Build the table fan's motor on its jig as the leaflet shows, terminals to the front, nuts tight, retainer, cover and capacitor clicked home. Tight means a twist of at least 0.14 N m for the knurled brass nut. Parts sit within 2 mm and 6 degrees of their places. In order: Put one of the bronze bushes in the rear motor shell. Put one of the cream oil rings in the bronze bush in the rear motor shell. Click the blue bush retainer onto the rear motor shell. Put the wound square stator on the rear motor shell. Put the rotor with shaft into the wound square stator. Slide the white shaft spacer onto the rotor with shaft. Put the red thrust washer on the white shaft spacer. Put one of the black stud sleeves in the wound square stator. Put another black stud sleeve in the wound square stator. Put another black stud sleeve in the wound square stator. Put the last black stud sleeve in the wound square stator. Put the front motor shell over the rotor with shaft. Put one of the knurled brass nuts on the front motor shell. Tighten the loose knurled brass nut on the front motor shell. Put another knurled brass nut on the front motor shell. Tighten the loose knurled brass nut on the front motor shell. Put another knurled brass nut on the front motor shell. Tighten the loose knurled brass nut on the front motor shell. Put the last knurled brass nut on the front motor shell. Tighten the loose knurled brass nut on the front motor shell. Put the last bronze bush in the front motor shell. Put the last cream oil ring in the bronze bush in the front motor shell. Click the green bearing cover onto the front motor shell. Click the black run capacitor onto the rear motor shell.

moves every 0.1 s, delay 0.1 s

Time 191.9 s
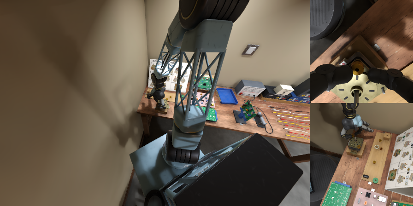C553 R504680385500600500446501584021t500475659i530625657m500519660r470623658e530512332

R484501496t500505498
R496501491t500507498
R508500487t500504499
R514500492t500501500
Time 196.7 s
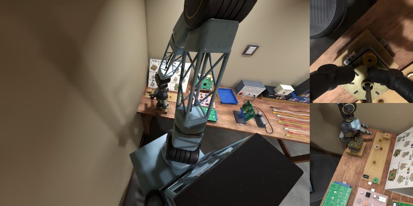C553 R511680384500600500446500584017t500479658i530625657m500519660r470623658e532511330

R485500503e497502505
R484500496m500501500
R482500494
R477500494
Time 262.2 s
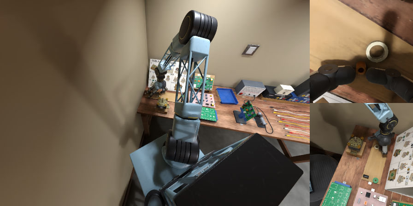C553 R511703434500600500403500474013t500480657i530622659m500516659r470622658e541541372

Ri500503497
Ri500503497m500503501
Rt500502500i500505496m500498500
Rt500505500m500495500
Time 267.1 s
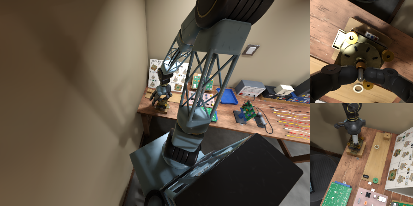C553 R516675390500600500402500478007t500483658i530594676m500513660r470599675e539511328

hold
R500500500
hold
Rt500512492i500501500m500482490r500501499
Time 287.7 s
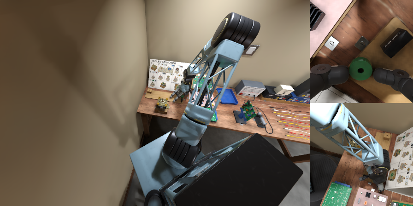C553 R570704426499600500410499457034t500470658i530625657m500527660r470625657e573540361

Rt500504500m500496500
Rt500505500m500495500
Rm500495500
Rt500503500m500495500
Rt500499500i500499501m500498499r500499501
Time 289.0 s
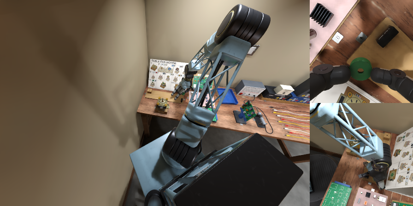C553 R570691426500600500410500457027t500473658i530610668m500523660r470610669e571534354

R480459476500501500500i500492505
R470469467i500492505r500498501
R464476464499501500500i500491504r500497502
R460480466499501500500
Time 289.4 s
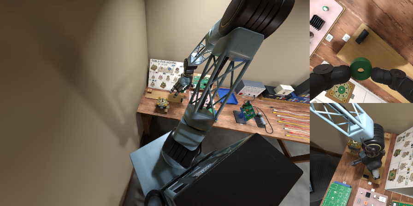C553 R561675416500600501409501458027t500473658i530600674m500523660r470606671e564521339

R457481468
R455481470499501500500
R453482472499501501500i500499501r500501499
R452484475499501501500
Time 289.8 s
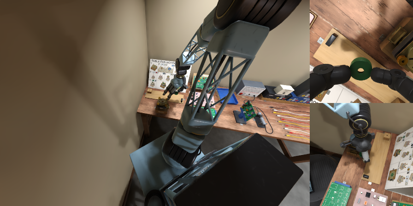C553 R543667402501600500409501459027t500473658i530595676m500523660r470603673e551512327

R451484476499501501500
R451487479r500498501
R453492481499501501500
R465503485r500496502
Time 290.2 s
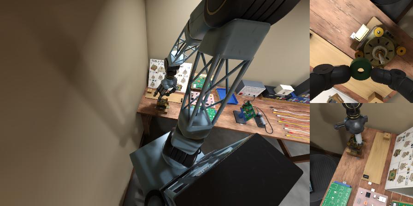C553 R523661393501600500408501461027t500473658i530594676m500523660r470603673e540507317

R481514492
R493517498
Rr500497501
hold
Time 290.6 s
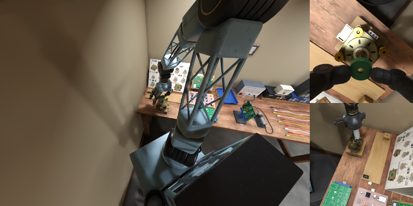C553 R515665390500600499408500461027t500473658i530594677m500523660r470600674e537507318

hold
Rr500497501
R500502500
R500504500
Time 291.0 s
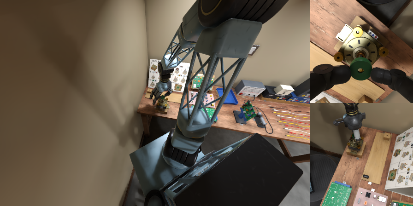C553 R515665390500600499408500461027t500473658i530594677m500523660r470596676e538507319

R501506500
R501506500
R500505500
R500505500
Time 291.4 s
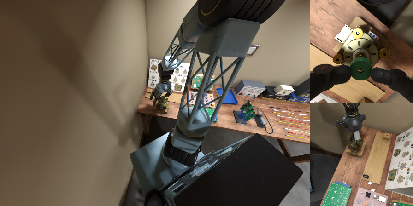C553 R516668390500600499408499461027t500473658i530594677m500523660r470595676e538508321

R500505500
R500505500
R500504500
hold
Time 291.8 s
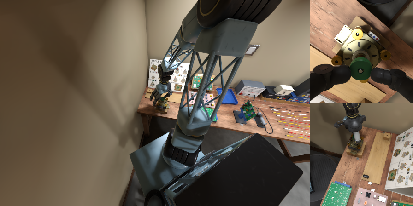C553 R516670390500600499408499461027t500473658i530594677m500523660r470595676e539509323

hold
hold
R500506500
R500511500
R500513500
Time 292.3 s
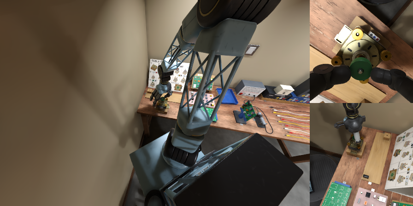C553 R516671390500600499408500461027t500473658i530594677m500523660r470595676e539509325

R500512499
R500510499
R500507500
hold
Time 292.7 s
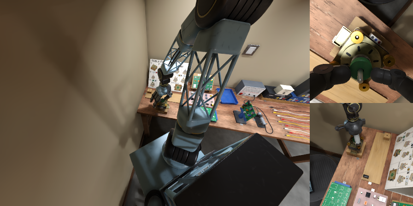C553 R516676390500600499408500461027t500473658i530594677m500523660r470595676e540511329

hold
hold
Rt500509495i500504498m500486494r500503499
Rt500514493i500505498m500478489r500504498
R500501500t500516492i500503499m500476487r500501499
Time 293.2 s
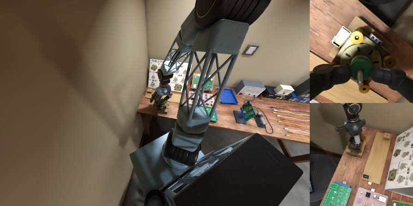C553 R516677390500600499408500461027t500473658i530596676m500523660r470597675e540511330

R500503500i500499500m500475486r500499500
R500504500t500517491i500497501r500498501
R500506500r500498501
R500507500i500499501
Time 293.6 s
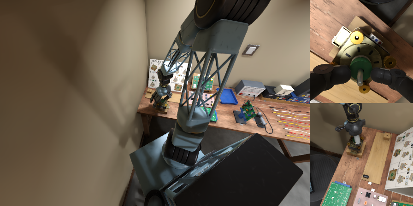C553 R515677390500600500408500461027t500473658i530596676m500524660r470596675e539512331

R500508500500500500500
R500509500
R500511500
R500512500
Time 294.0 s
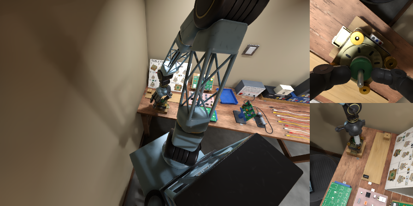C553 R516677390500600500408500461028t500473657i530595676m500524659r470595676e539512331

R499513500
R500500501500500500500t500516494i500499500
R500500500
hold
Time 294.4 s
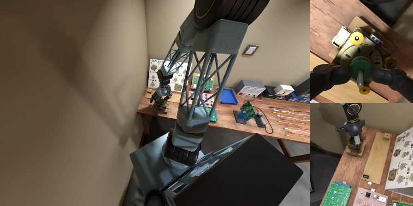C553 R516677390500600500408500461027t500473658i530594677m500524660r470595676e539512330

hold
hold
hold
R500500500
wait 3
Rt500513493m500479489
Rt500505498m500491497
Rt500499500m500500501
Rm500501500
Rt500499500
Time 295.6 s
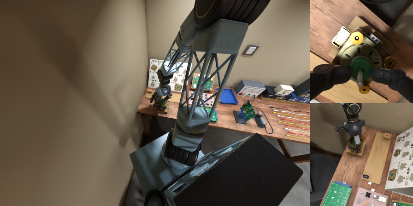C553 R516677390500600500408500461027t500473658i530594677m500523661r470595676e539511330

Rt500498500m500502500
Rt500496500m500504500
Rt500495500m500505500
Rt500497500i500515492r500514493
Rt500499500i500517491m500502500r500517491
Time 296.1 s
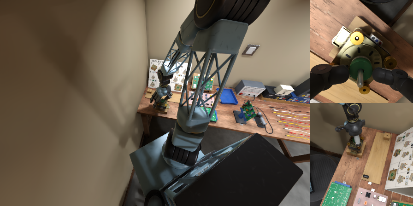C553 R516677390500600500408500461034t500470658i530594677m500527660r470595676e539512330

R500498500i500520488r500517490
R500485500i500516489r500516489
R500469500i500513490r500513490
R504457501i500509493
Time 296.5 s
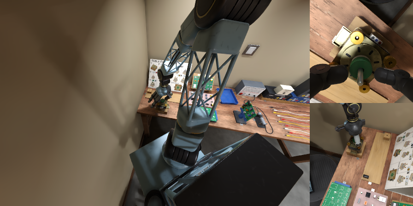C553 R516675389500600500408500461037t500469658i530615665m500529661r470615665e539511328

R509456504499502500500r500504496
R513471507497511500500i500502498r500504496
R515491507496522501500
R517507509495529501500i500501499
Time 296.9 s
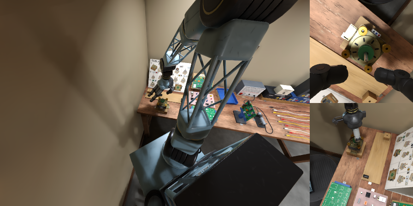C553 R519659391500600499406500467037t500469658i530624657m500529661r470621661e537506315

R520514510495530501500i500504496
R523516511495530500500
R525518510495530500500i500504497
R525518510495530501500
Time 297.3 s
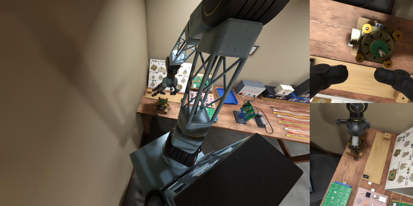C553 R527663395497600493400498509037t500469658i530622659m500529661r470621660e541509323

R524518511495530501500i500502498
R525517511495530500500
R525518510495529501500
R525518510497529502500
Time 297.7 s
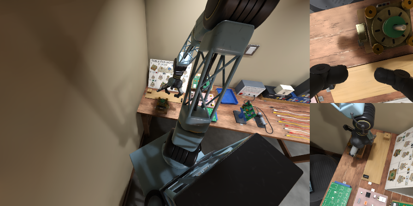C553 R537671399491599487414499552037t500469658i530625657m500529661r470621660e547514333

R525518510498529503500
R525517510499530504500
R525518510499530505500
R525518509499529505500
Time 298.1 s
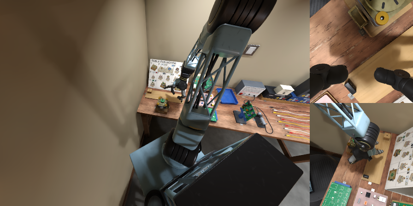C553 R548678403481598489445499583037t500469658i530625657m500529661r470621660e554519341

R526518510499529505500
R525518509499530505500
R525518509499530504500e526513505
R521515508499528504500e523511502
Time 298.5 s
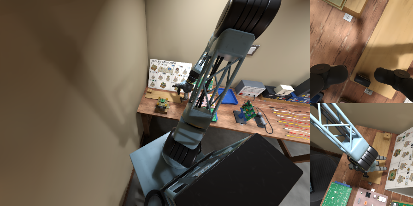C553 R558686408471596497485499599037t500469658i530625657m500529661r470621660e564525345

R517513506499525504500e518509502
R512514504500517503500
R509516503500508501500
R505511502
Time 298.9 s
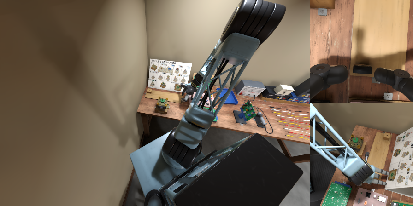C553 R565692411467594506521501598037t500469658i530625657m500529661r470621660e572529347

R501504501
hold
hold
R500506500
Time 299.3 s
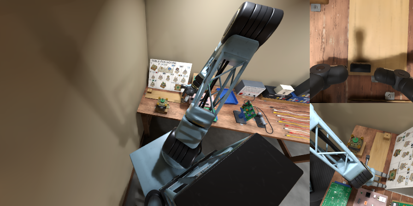C553 R567695411467594507523501597037t500469658i530625657m500529661r470621660e574531349

R500512500
R500513500
R499510500
hold
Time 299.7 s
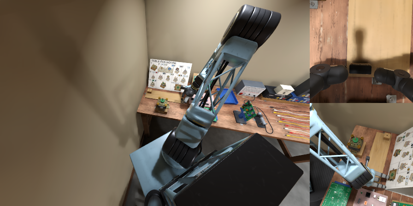C553 R566699411466594507522501597037t500469658i530625657m500529661r470621660e575533351

R500502500
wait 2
Rt500502500m500498500r500504496
Rt500505500m500494500
hold
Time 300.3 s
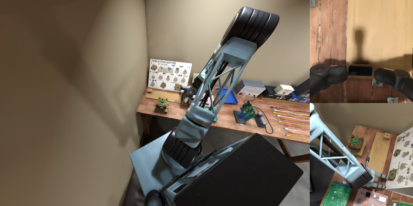C553 R566700411467594507522501597036t500469658i530625657m500529660r470621660e576534351

Rt500504500m500494500
Rt500498500m500499500
Rt500504497i500497503m500491495r500503498
Rt500508495i500493506m500485492r500499501
Rt500507496i500493506m500489494r500497502
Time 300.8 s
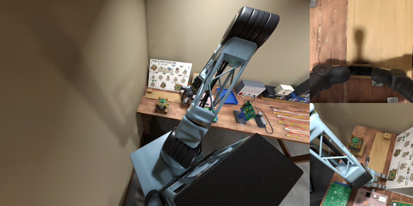C553 R566700411467594507522501597028t500472658i530625657m500523660r470621661e576534351

R498498499t500509496i500494505m500487494r500495504
R492489495i500493505m500486494r500496503
R484480489t500510496i500494505m500485494r500494505
R473479482t500511495i500494504m500484493r500494504
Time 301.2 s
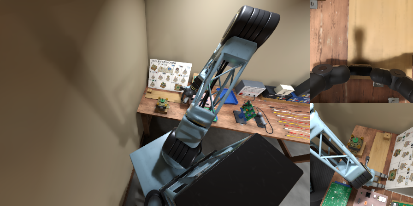C553 R565699410467594507522501597028t500472658i530616664m500523660r470617664e575533350

R465482477i500495503
R461484475500499500500t500512494i500499500m500483491r500499501
R461484474
R461485474i500506496m500481491r500505497
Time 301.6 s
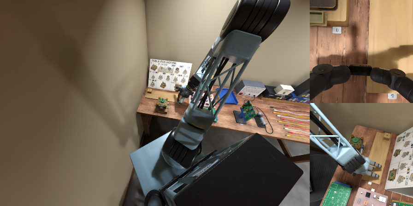C553 R552691402467594507522500598028t500472658i530606672m500523660r470607671e566524342

R461485475
R463486476t500513493i500504497m500480489r500500499
R468489479500499501500
R478499486t500514493i500501499m500479489r500497502
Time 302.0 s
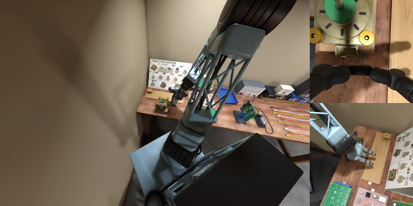C553 R536684391467594507522500598027t500472658i530609670m500523660r470611668e557516333

R488508492t500515492m500478488r500492505
R495509497
Rt500516492i500503498m500476487
Rr500496502
